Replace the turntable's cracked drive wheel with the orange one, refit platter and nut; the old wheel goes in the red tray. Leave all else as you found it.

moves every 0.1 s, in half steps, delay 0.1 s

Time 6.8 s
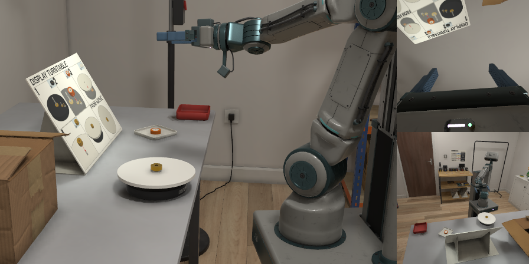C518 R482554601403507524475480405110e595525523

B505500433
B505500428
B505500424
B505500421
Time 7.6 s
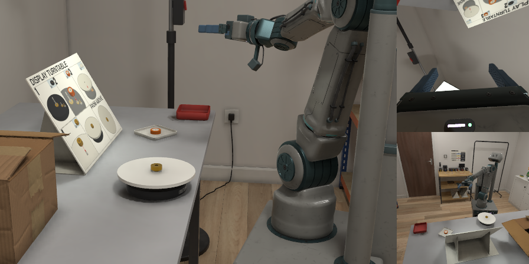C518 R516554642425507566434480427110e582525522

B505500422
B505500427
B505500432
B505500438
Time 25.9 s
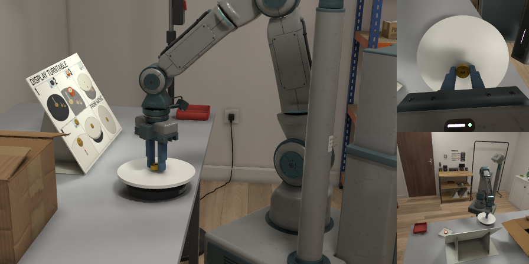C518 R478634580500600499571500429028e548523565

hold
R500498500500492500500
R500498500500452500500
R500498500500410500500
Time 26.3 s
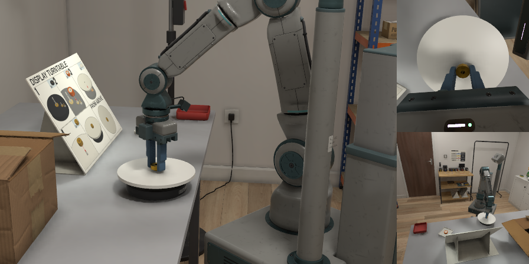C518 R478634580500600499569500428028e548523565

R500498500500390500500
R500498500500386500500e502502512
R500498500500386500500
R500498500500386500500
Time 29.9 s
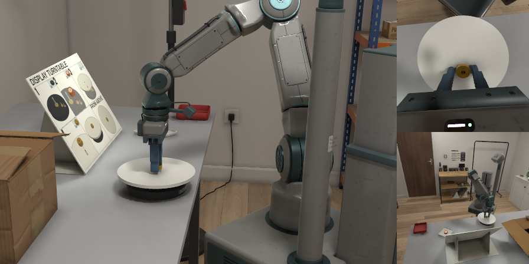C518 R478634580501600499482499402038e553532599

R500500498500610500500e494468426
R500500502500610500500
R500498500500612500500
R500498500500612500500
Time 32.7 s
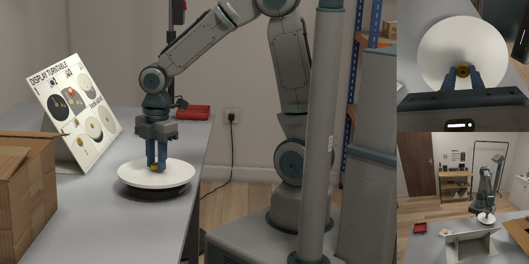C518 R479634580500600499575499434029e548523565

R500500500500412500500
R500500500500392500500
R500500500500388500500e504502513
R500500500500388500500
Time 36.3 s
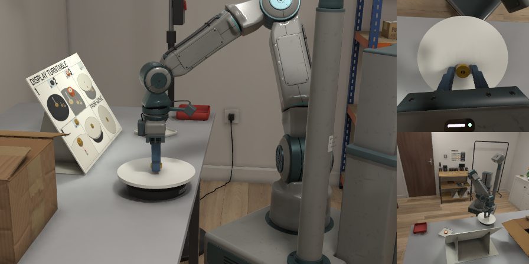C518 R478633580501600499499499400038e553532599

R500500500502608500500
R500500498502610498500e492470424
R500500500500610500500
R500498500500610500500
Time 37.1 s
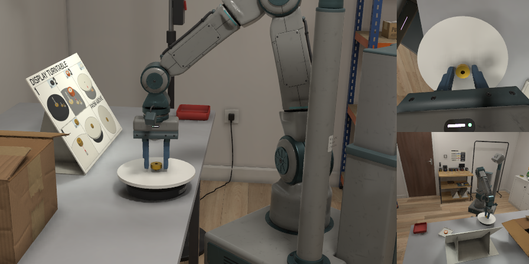C518 R478633580500600499400500509038e551524577

R500500500500612498500
R500500500500612500500
R500498500500610500500
R500498500500610500500
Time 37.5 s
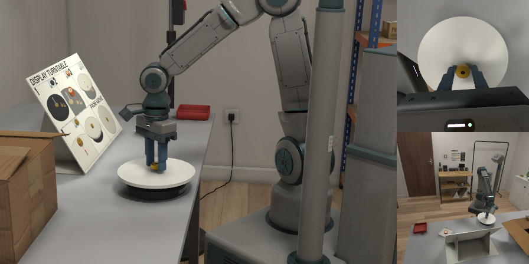C518 R478633580500600499441501581038e549523572

R500500500500612500500
R502500500500612498500
R500500502498610498500
R500500500500610500500
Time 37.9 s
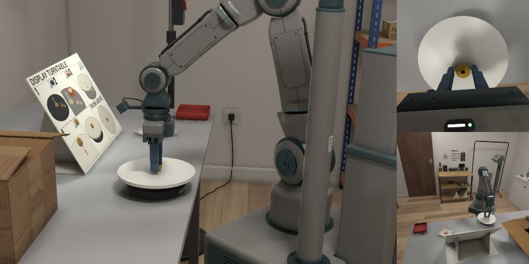C518 R478633580501600499521501598038e549523569

R500500500500612500500
R500500500500612500500
R500500502500612500500
R502500500500612500500
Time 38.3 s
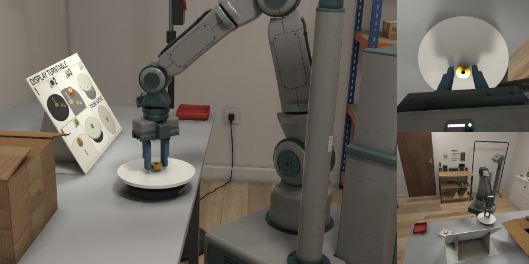C518 R478633580500600499587500549038e548523568

R500500498500610500500
R500500500500610500500
R500500500500612500500
R500500500500604500462
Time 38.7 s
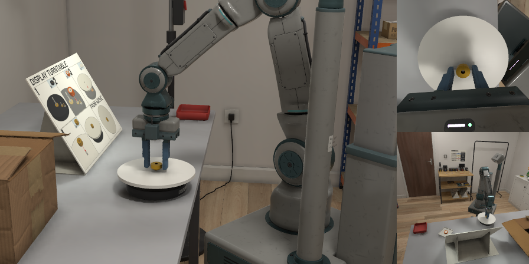C518 R478633580500600499595500468038e548523566

R500500500500564500500
R500500500500522500500
hold
R500500500500492500500
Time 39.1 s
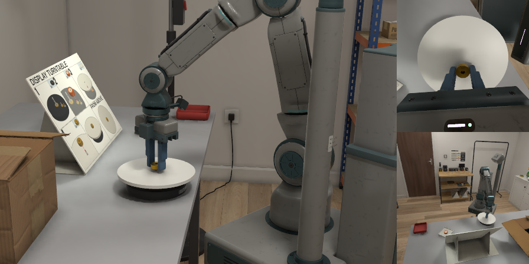C518 R478633580500600500575500434029e548523565

R500500500500454500500
R500500500500412500500
R500498500500392500500
R500498500500388500500e502502512
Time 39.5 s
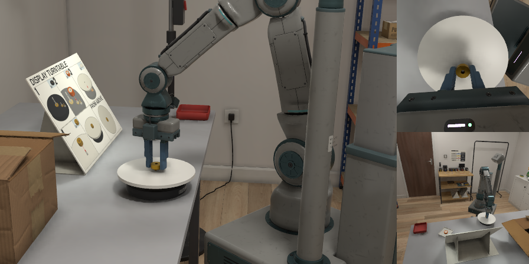C518 R478633580500600499596500473029e548523565

R500498500500388500500
R500498500500388500500
R500500500500388500500
R500500500500388500500
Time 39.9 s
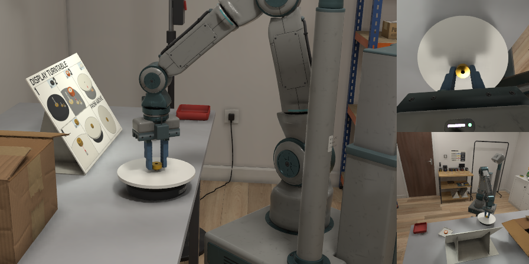C518 R479633580500600499589500545029e548523567

R500500500500388500500
R500500500500390500500
R498500500500390502500
R498500500500388502500
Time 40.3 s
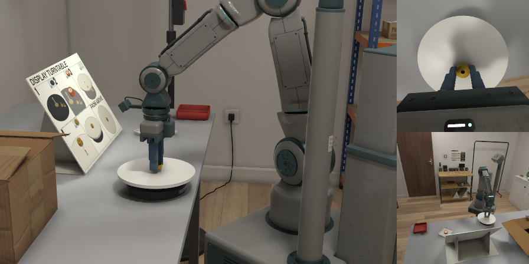C518 R479633580501600500516500599029e549523569

R498500500500388500500e503502517
R498500500500388500500
R498500500498388502500
R500500500498388500500
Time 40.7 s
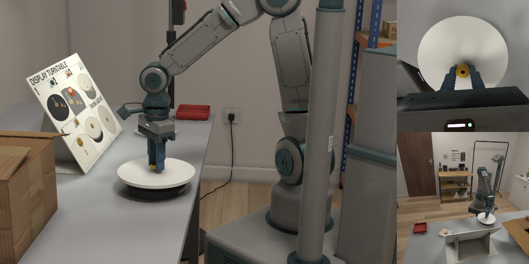C518 R479633580500600500436501577029e549523572

R500500500500388500500
R500500500500390500500
R500500500498390500500e505506531
R500500500500388502500
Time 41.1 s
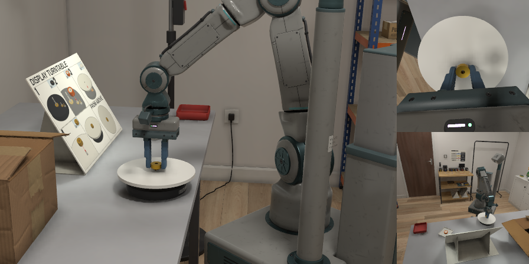C518 R479633580501600500400501504029e550524575

R500500500500388502500
R500500500500388500500
R500500500498390500500e507516556
R500500500498398500500
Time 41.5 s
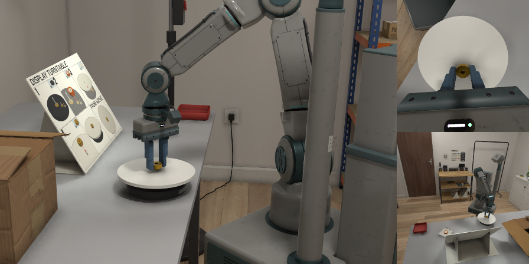C518 R478633580501600500424500435029e552526583

R500500500500436500500
R500500500500478502500
hold
R500500500500500500500
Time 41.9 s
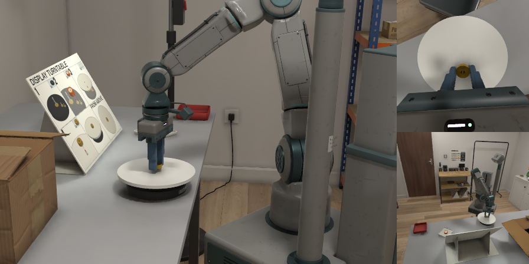C518 R478633580500600499464499407029e553528591

hold
hold
R500496500
R500492500
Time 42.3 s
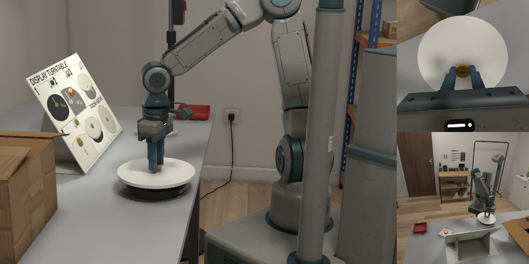C518 R478633580500600499465499406029e553528591

R500492500
hold
hold
hold
R500484498
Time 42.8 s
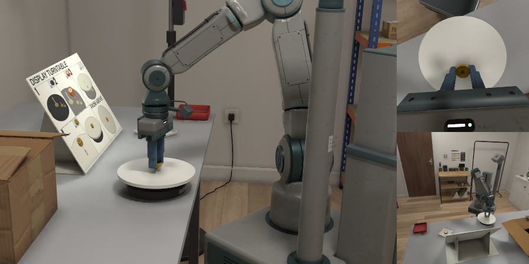C518 R478632580500600499464499407029e553528590

R497470495500502498500
R492472489499504496500
R486482484497506493500
R490490488499506496500
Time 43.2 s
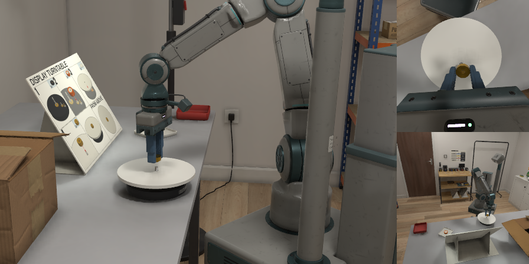C518 R478628579501600499463500407029e554527589

hold
R500500498500500500500
hold
R499500496500502498500
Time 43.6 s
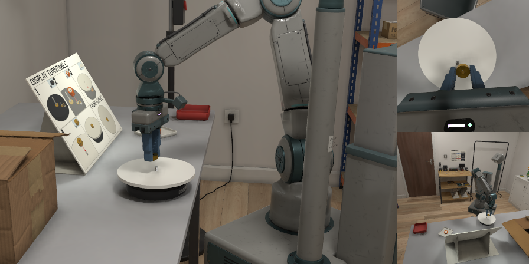C518 R476626577504600498461500408029e552528589

R491498478499510492500
R481500452497524483500
R479502418494548473500
R483502392495570469500
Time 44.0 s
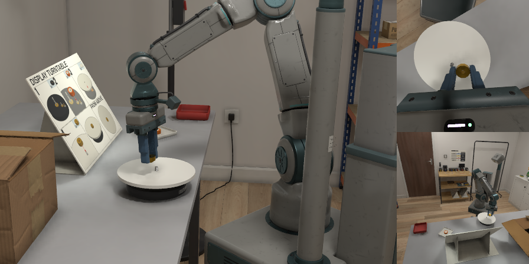C518 R474626572510599496453502412029e546529590

R491504381501584480500
R499508391511590496500
R500528423518590513500
R497552457525584524500
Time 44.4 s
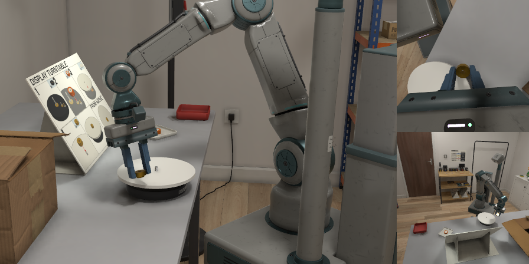C518 R472627548519597488412512454029e534530582

R496572485521564522500
R496578499516542517500
R497564504509522509500
R500540500
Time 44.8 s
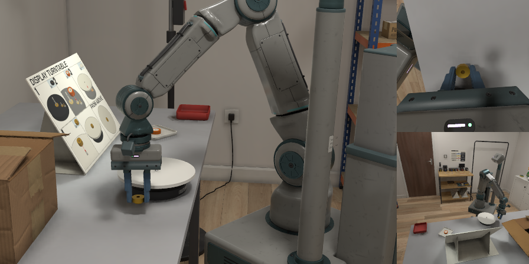C518 R471642543502600498400502502029e533528571

R500520500
hold
hold
R500500500500500500514
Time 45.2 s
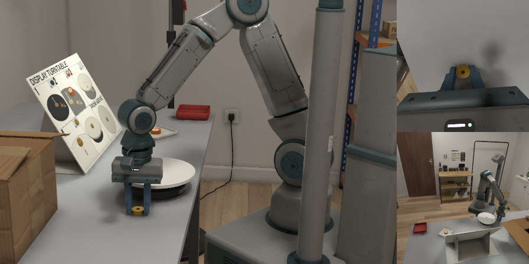C518 R471647543500600500400500505029e529530572

R500500500500500500513
hold
hold
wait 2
R500476500
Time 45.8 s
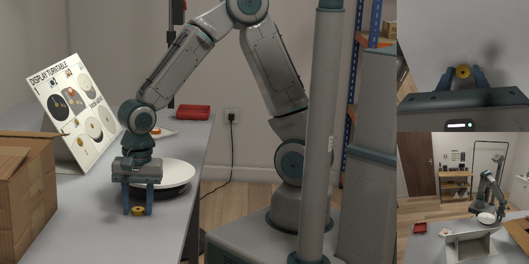C518 R471648543500600500400500505042e529530571

R502450502500502498503
R513424510498510489500
R523410520495522479493
R537424534489536468500
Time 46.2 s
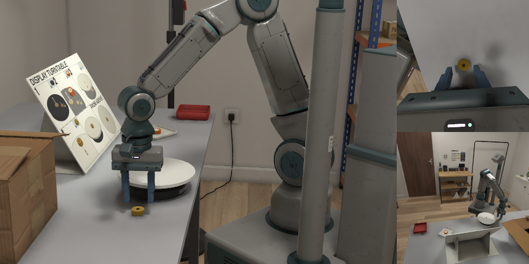C518 R472638543503600499400503509045e536527570

R550448544483548457497
R556470555477554452500
R557480560473556455497
R555486561468556458500
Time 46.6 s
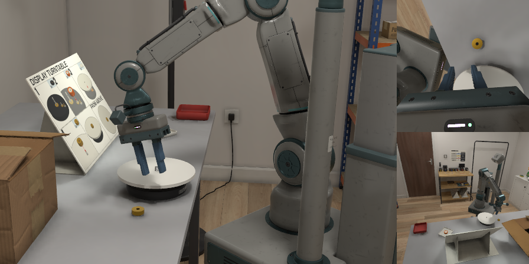C518 R481625552528594482413533538034e541526573

R551488561466556460500
R547488560463556466500
R541488561462556472500
R533488560459556475500
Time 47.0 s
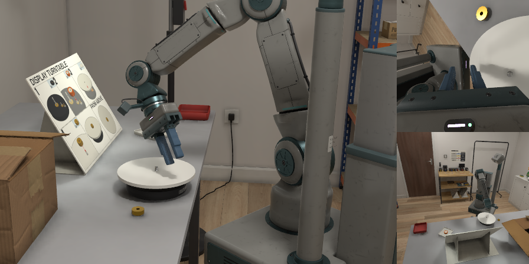C518 R492622565537575445448565555031e543528584

R527488559459558479503
R523488560458558483500
R519488562457560487495
R510490566459560491500
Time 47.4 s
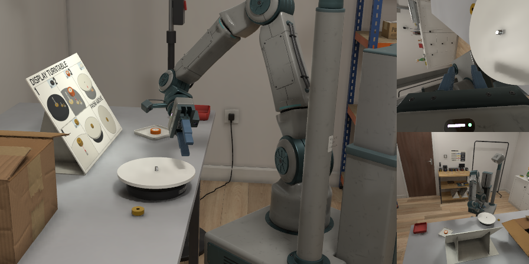C518 R499619578514548414483587546034e548532598

R505490568460562496500
R501494567462564500500
R498502566465564505500e553528549
R491522559468560507500
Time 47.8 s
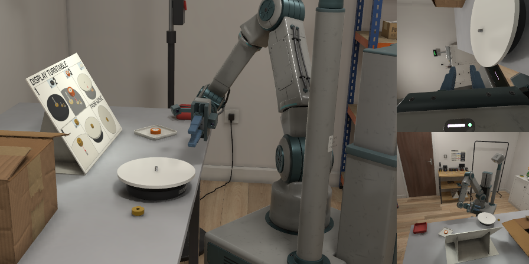C518 R500617591477523405501597523029e558538609

R486542550474552508500
R485550528485532506500
R489546506493514503500
R494528497
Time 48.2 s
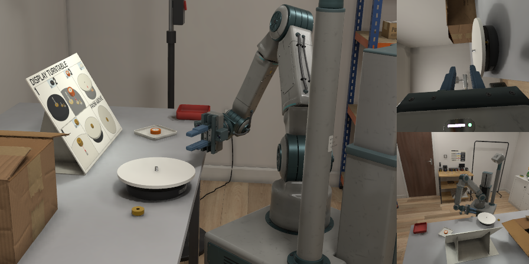C518 R498624604439500421500600500029e565547621

R498510498
hold
hold
R495522491507500495500
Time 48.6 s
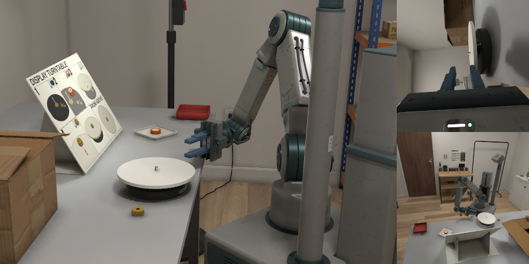C518 R497628603437499422500600499029e565550624

R487540482509500491500
R478532474507500495500
R473516467
R473506463
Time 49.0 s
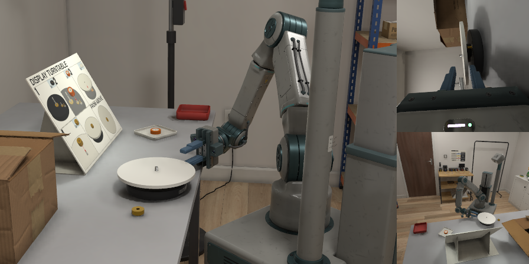C518 R494634599437505422503600504029e563551625

R475502468
R485500481
hold
R500498500
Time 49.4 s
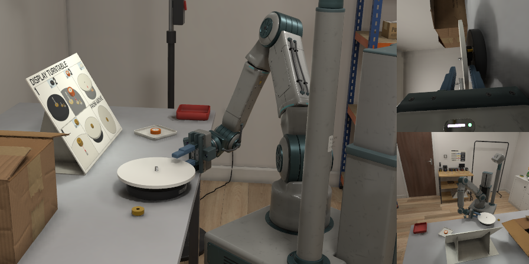C518 R489635594437505422503600504029e559551625

R500498500500500498471
hold
R500500500500500500500
hold
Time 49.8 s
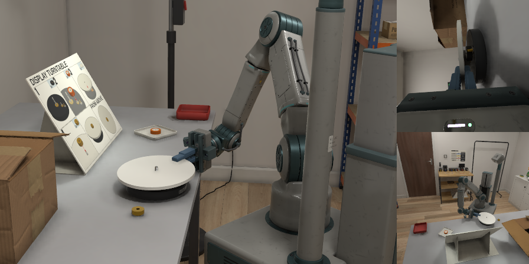C518 R489635594438506422504600505008e559551624

hold
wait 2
R500492500495500503500
R500486500491500507500
R500472500491500509500
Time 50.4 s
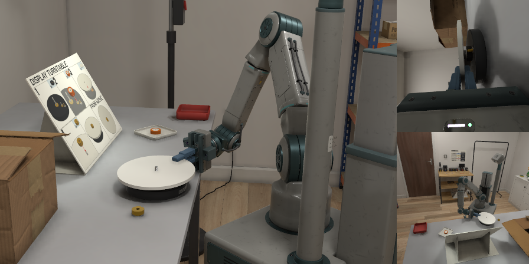C518 R489635594438505422504600504008e559551625

R500466500
R500460498
R502456500
R501462506498502502500
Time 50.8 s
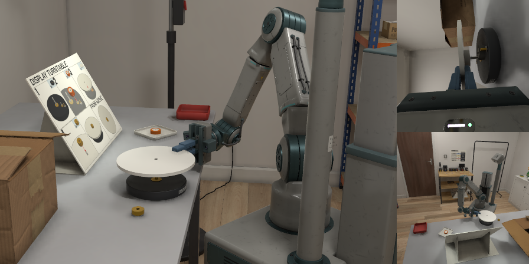C518 R489628594437501422501600501008e561548622

R500474510498504502500
R501486508
hold
hold
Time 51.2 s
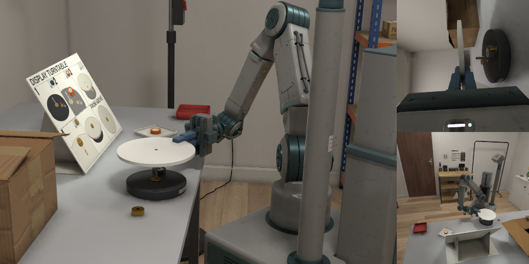C518 R489622595436501423500600500008e562544618

R500498500
R500498502498502500500
R499500518500510498500
R500502536503520496500
R500504561503534494500
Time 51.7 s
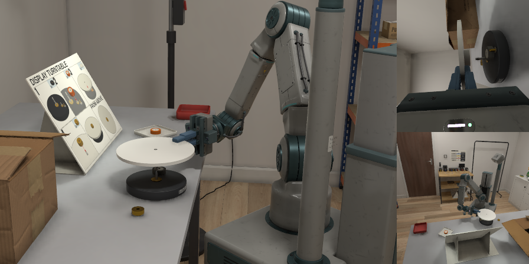C518 R489622597434502425502600501008e563543617

R499506583503544492500
R500506603506546491500
R499508611506548489500
R500518601506548489500
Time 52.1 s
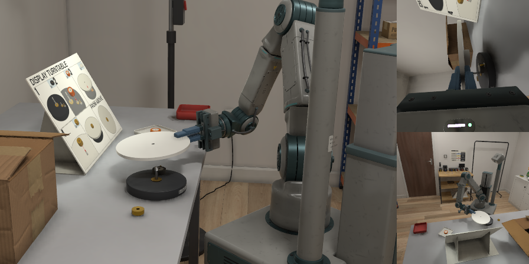C518 R489624614415510449510599503008e568540613

R499528583506546491500
R498546550505534495500
R499558520503520496500
R499548504
